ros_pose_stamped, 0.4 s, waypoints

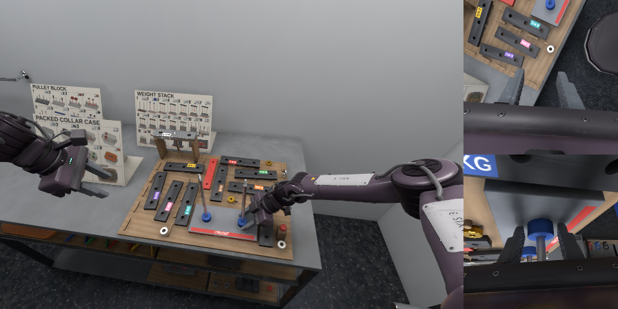R 501 -77 48, -3 64 -76, -100 -5 0, 45. L 469 294 357, 21 -32 -92, -97 -15 -17, 45. Base. Camera 138 -5 763, 71 -5 -70, -7 -100 0
right_pose: {position: {x: 0.5015, y: -0.0772, z: 0.0482}, orientation: {x: -0.680, y: 0.648, z: 0.248, w: 0.238}}
right_gripper: {position: 0.0449}
left_pose: {position: {x: 0.4686, y: 0.2940, z: 0.3573}, orientation: {x: 0.734, y: -0.651, z: 0.189, w: 0.051}}
left_gripper: {position: 0.0445}
base: {forward: 0.0000, left: 0.0000, turn_left: 0.000}

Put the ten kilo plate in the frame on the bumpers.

right_pose: {position: {x: 0.5029, y: -0.0853, z: 0.0622}, orientation: {x: -0.680, y: 0.648, z: 0.248, w: 0.239}}
left_pose: {position: {x: 0.4682, y: 0.2937, z: 0.3577}, orientation: {x: 0.734, y: -0.651, z: 0.189, w: 0.051}}
base: {forward: 0.0000, left: 0.0001, turn_left: 0.000}
